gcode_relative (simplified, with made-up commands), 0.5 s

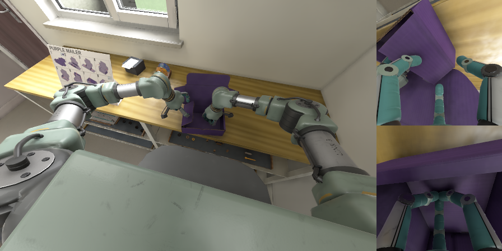R 528 1 13, 11 10 -99, -87 49 -5, 0, tips 0 -9 142, 5 3 142, -7 4 143. L 498 155 122, 36 -29 -89, -11 93 -35, 74, tips 0 45 147, 39 -23 146, -39 -22 146. Base. Head 15 59. Camera 88 19 660, 49 13 -86, 26 -97 0

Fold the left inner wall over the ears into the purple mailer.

T2 G91 G1 X5.2 Y2.4 Z-18.5 A-16.7 B9.0 C5.0 S75.8
